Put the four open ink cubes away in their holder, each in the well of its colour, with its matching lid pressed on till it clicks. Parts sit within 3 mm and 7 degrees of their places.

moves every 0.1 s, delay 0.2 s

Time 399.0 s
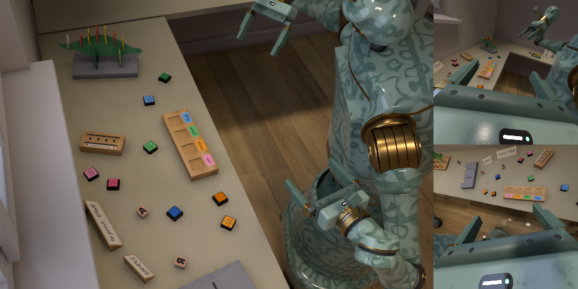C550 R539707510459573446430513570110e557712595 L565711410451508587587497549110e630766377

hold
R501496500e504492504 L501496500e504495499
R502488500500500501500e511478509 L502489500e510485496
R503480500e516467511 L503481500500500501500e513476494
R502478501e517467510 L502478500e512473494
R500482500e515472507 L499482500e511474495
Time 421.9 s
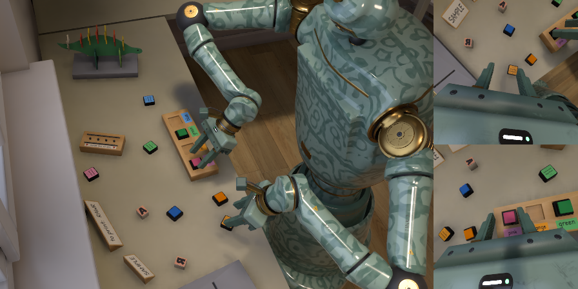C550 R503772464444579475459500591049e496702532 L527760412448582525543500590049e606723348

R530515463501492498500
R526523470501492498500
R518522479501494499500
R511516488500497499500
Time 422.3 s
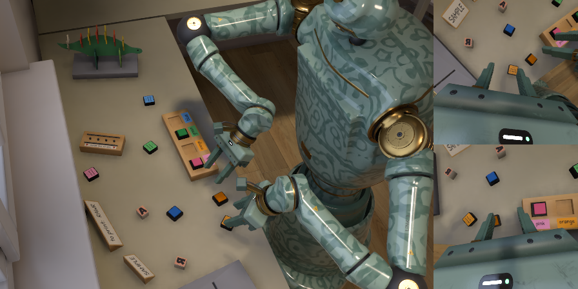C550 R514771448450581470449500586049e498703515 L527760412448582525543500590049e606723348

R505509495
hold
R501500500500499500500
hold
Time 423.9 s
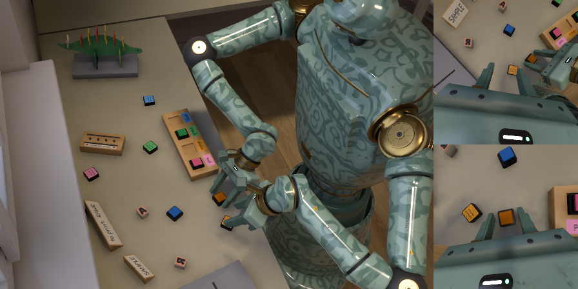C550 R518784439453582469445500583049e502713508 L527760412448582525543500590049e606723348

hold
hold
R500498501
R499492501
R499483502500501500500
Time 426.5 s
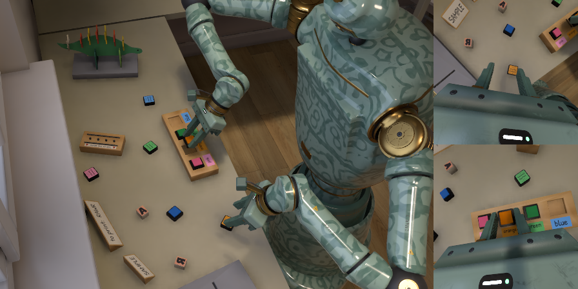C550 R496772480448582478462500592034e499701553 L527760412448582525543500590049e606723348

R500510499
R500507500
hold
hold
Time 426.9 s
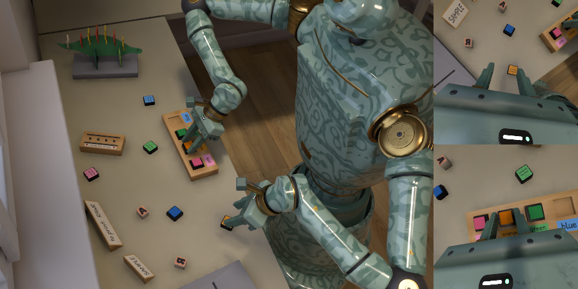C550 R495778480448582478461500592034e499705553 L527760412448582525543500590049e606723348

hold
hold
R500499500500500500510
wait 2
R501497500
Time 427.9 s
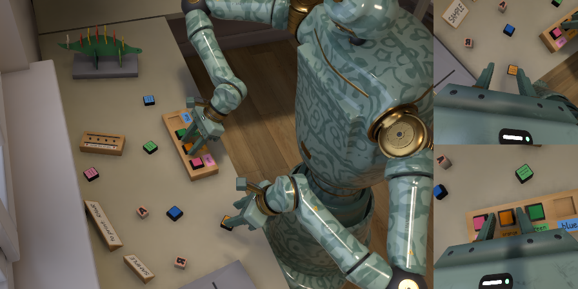C550 R495776480448582478461500592044e499704553 L527760412448582525543500590049e606723348

R461482485499495501500
R455491482500494501500
R452496481499494502500
R452498481499494502500
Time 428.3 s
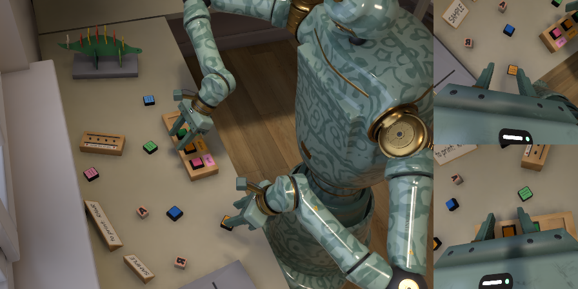C550 R484768476448582475457500590048e499697555 L527760412448582525543500590049e606723348

R452498481499495501500e497496487
R452498481499495501500e497497483
R452499481499494502500e497500481
R452501481499494502500
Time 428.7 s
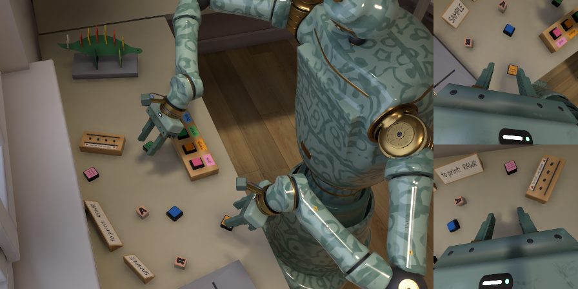C550 R463767469449581470449500586048e498696551 L527760412448582525543500590049e606723348

R452505482499495502500
R453508482498495502500
R459515484499495502500
R466520486499495502500
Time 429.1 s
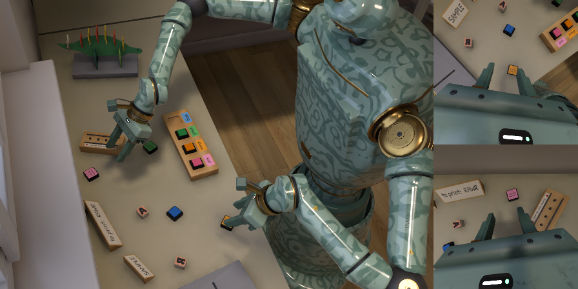C550 R442768462451580465443500582048e496697541 L527760412448582525543500590049e606723348

R477520490
R487515495499498501500
R495508498
hold
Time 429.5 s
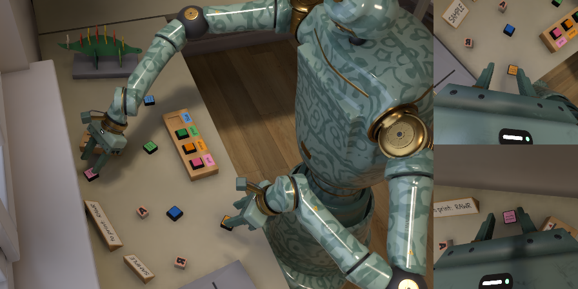C550 R427775457452578461437500578048e496705529 L527760412448582525543500590049e606723348

hold
hold
hold
hold
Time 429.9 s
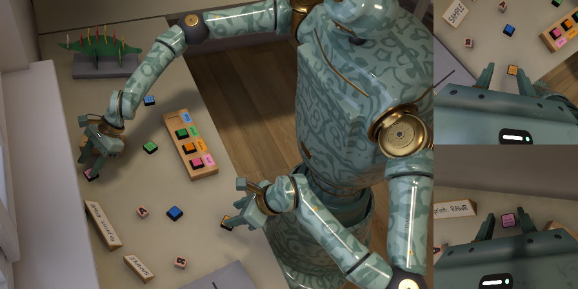C550 R426777456452578460437500577048e497707527 L527760412448582525543500590049e606723348

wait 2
R502505501
R503510503500501500500
R503515503
R502515502500501500500
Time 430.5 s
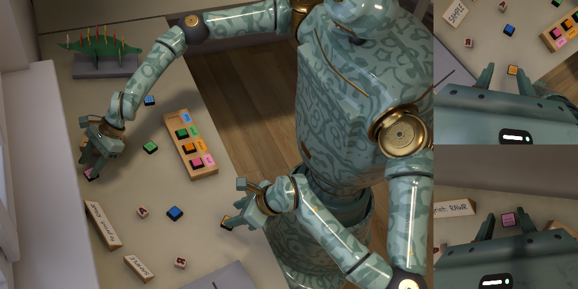C550 R426779457452578460437500577048e497708527 L527760412448582525543500590049e606723348

R501512501
R500507501
R500503500
hold
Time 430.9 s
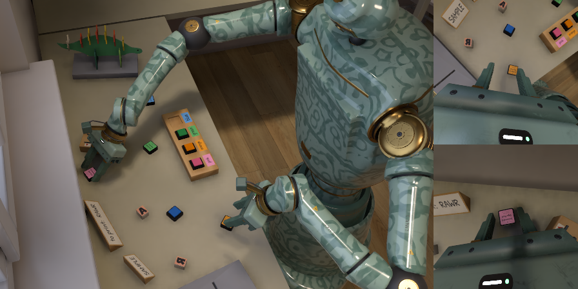C550 R427785458451578461438500578048e498711527 L527760412448582525543500590049e606723348

hold
R501499501500500500460
R501500501500500500460
R500500500500500500460
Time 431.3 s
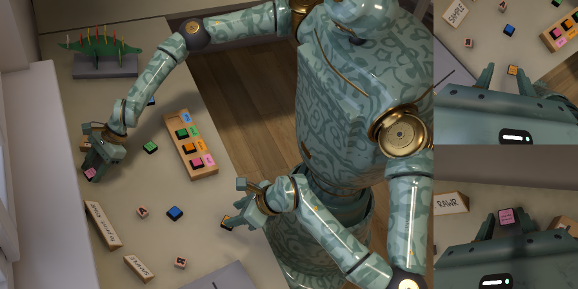C550 R427785457451578461438500578048e498712526 L527760412448582525543500590049e606723348

R500500500500500500490
R500498500500500500490
R501491501500501500490
R502481501e496484506
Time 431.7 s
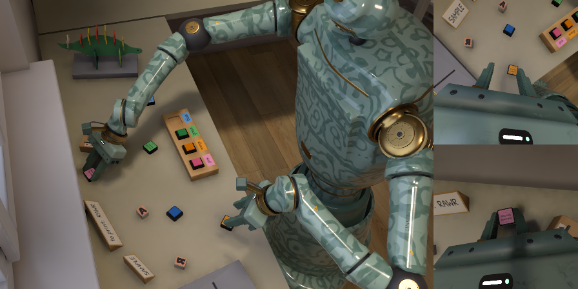C550 R427785457451578461438500578033e498712526 L527760412448582525543500590049e606723348

R507469502500502500500
R514461503500503499500
R527464506501504499500
R539473508501504500500
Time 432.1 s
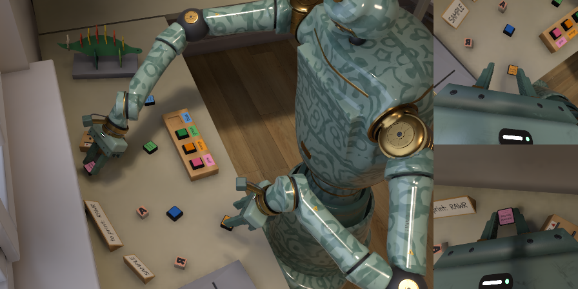C550 R428776458450578462440500580033e496706529 L527760412448582525543500590049e606723348

R547485509500505500500
R551494509500505499500
R552499509500505499500
R552500509500504499500
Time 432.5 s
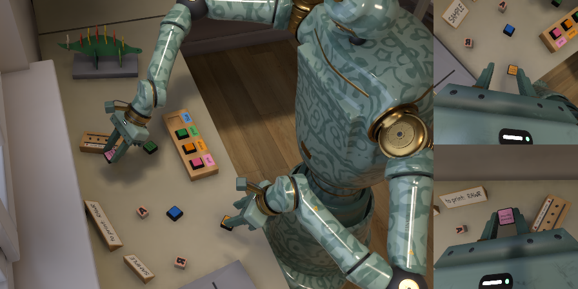C550 R445766460448578466445500584033e496696540 L527760412448582525543500590049e606723348

R553500509500504499500
R553501509501505500500e500499501
R553501510501505500500e499498497
R552501509500505499500
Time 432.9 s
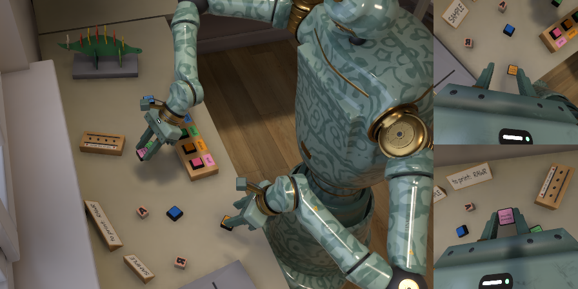C550 R467766463446578469451500587033e497696546 L527760412448582525543500590049e606723348

R553502510500505499500
R553503509501505500500
R549507508501504500500
R544510507500504500500
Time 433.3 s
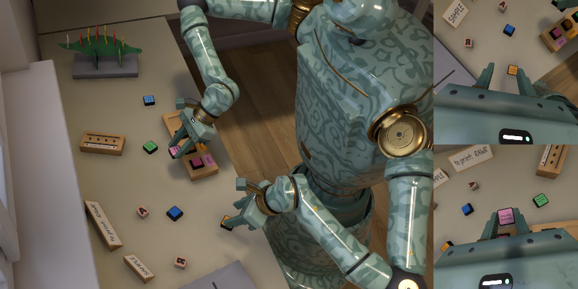C550 R489766466444578473457501590033e496696543 L527760412448582525543500590049e606723348

R531512506500503499500
R518511503
R508507501
R503503501
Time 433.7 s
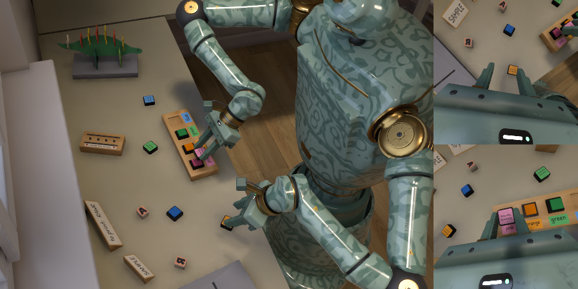C550 R505770468443578476461501592033e496701535 L527760412448582525543500590049e606723348

hold
hold
R495501497
R489502495
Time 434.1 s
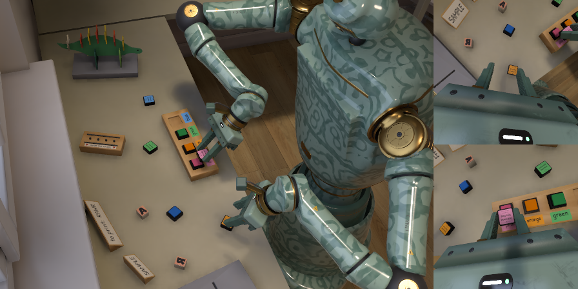C550 R506771468443578476461500592033e496703534 L527760412448582525543500590049e606723348

R489505496
R493506497
R497507498
R499507499
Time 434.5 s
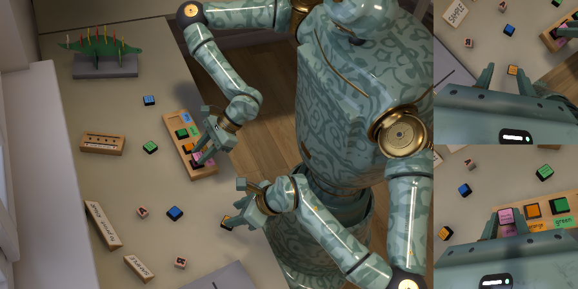C550 R502773466443579476461500592033e496703534 L527760412448582525543500590049e606723348

R500506500
R501505501
R500507500
R499508500
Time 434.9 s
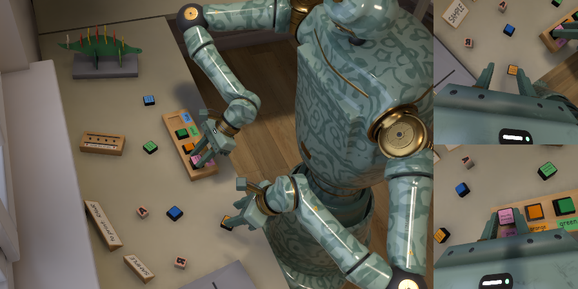C550 R501776466443579476461500592033e496705534 L527760412448582525543500590049e606723348

R500511500
R499514500
R499514499
hold
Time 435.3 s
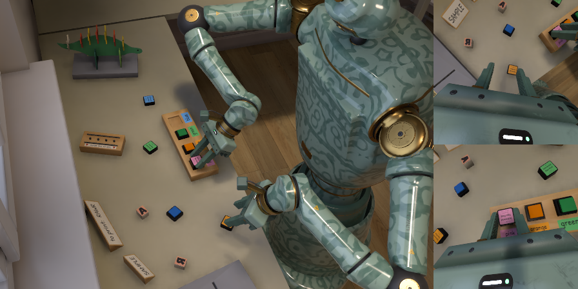C550 R501777466441577476461500592033e496707534 L527759412448582525543500590049e606723348

hold
hold
R500507500
R501502500500500498512
R501500500
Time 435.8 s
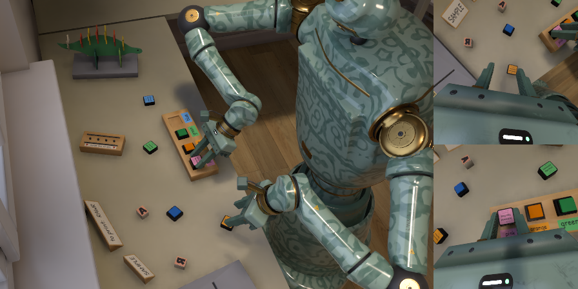C550 R501777466441577476461500592033e496707534 L527760412448582525543500590049e606723348

hold
hold
hold
hold
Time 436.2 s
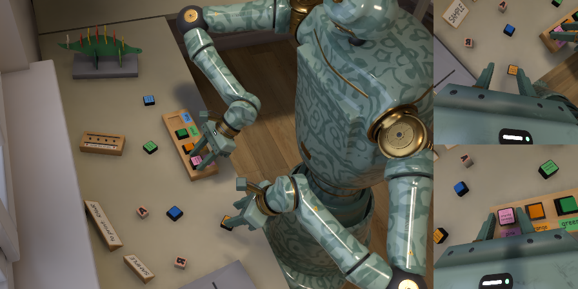C550 R501777466443578476461500592045e496707534 L527760412448582525543500590049e606723348

R500498500
R500491500
R499484496500498500504
R496479483501494500500
R492479469501489499500
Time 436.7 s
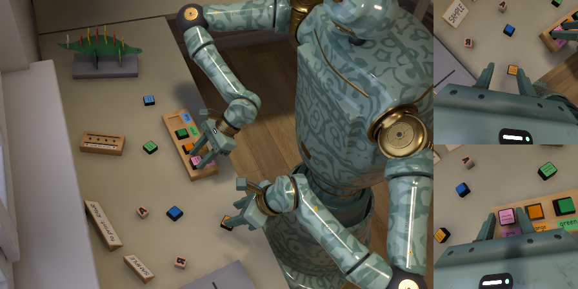C550 R501774466443578475461500592046e496706534 L527760412448582525543500590049e606723348

R489485458501486499500
R487494452501485499500
R487503450501485499500
R487509450500485499500
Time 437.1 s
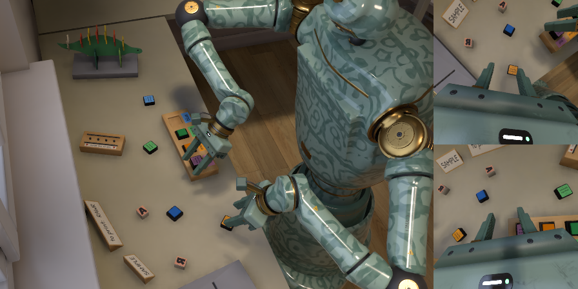C550 R497768452448579468447500585049e496699530 L527760412448582525543500590049e606723348

R489517456500486500500
R491522465500488500500
R494520476499491500500
R496514486499494500500
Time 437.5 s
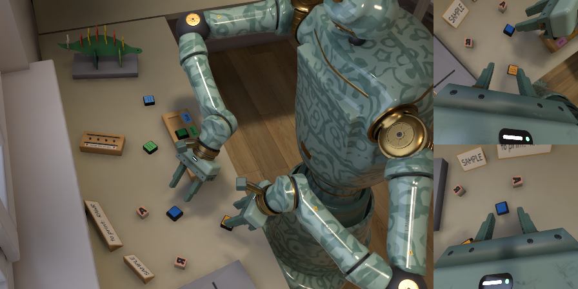C550 R490773433457580459431499572049e497701520 L527760412448582525543500590049e606723348

R499508494
hold
hold
hold
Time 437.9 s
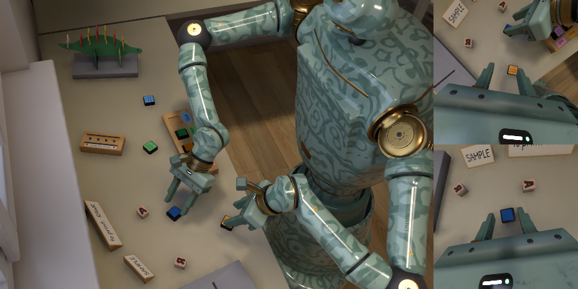C550 R489778427460580456426500567049e498706516 L527760412448582525543500590049e606723348

R498504499500501500500
R496508497
R497511497500501500500
R499512499500501500500
R500510500
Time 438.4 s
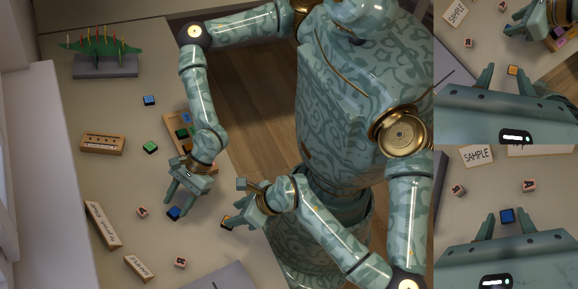C550 R488780427460580456426500568049e499707515 L527760412448582525543500590049e606723348

R500507500
hold
hold
hold
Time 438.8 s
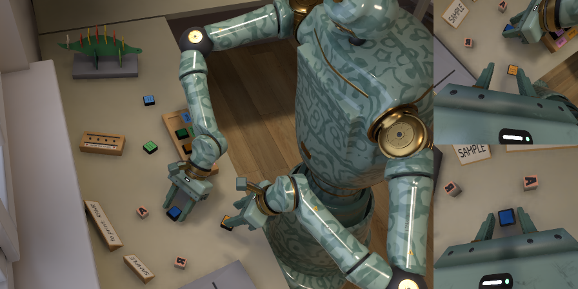C550 R487784426459580457427500568049e499710514 L527760412448582525543500590049e606723348

R500499500500500500483
hold
hold
hold
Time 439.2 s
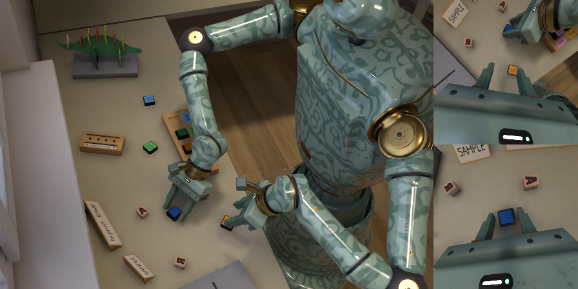C550 R487785426459580457427500568035e499710514 L527760412448582525543500590049e606723348

R501495501
R501487501
R500476505500502500500e496481504
R499465511500505500500
R498463522500507500500
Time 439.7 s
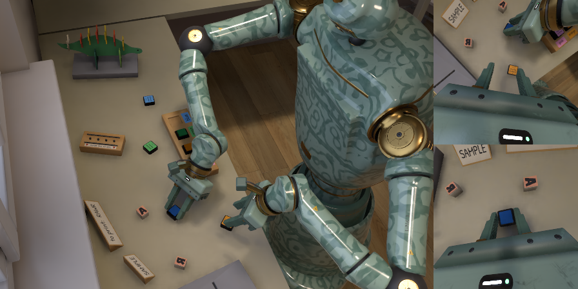C550 R487782426459580457427500568034e499709514 L527760412448582525543500590049e606723348

R497470535500507500500
R495480546500507500500
R495490551500507499500
R496497553501507499500
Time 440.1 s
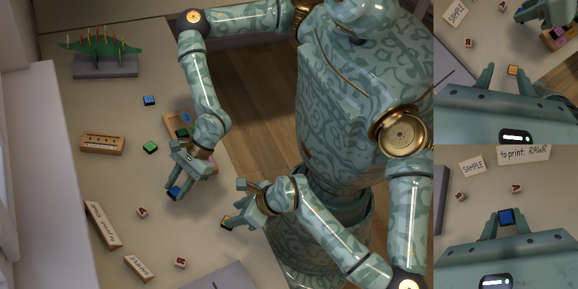C550 R487768435456580460433500574034e496698522 L527760412448582525543500590049e606723348

R496500554501507500500
R495501555500508500500
R495501554500508500500
R495501555501507500500
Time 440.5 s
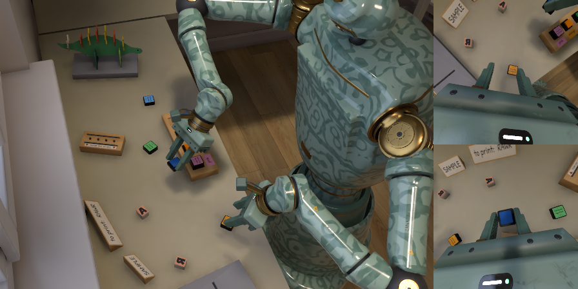C550 R486766457452580465441500580034e496696541 L527760412448582525543500590049e606723348

R496500554501507500500
R496501554500508500500
R495502554500508500500
R496505552501507500500e525501547
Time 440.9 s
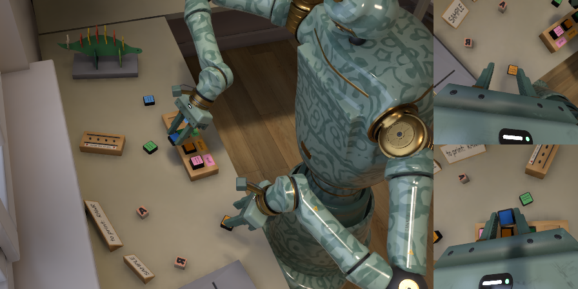C550 R485766480449580470449500586034e501696562 L527760412448582525543500590049e606723348

R496508548501506500500e526501540
R497510538500505500500
R498511524500504500500
R500509512
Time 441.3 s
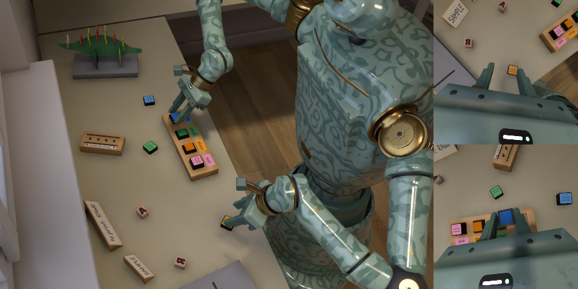C550 R485767502446580475458500591034e512696581 L527760412448582525543500590049e607723348

R500504504
R500501501
hold
hold
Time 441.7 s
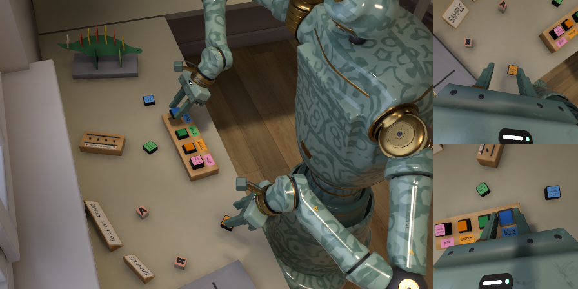C550 R485771508445580477462500592034e517698586 L527760412448582525543500590049e607723348

R500505499
R499511497
R499514497
R500513498
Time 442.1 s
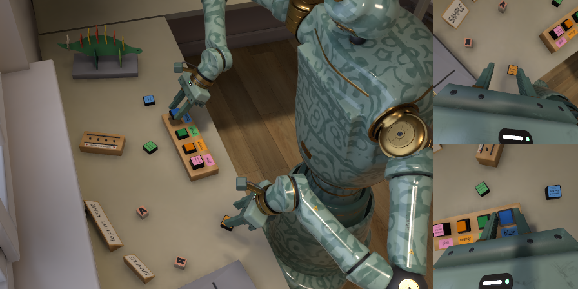C550 R484773508445580477462500592034e516698586 L527760412448582525543500590049e606723348

R500510500
R500507501
R501503500
R501501500
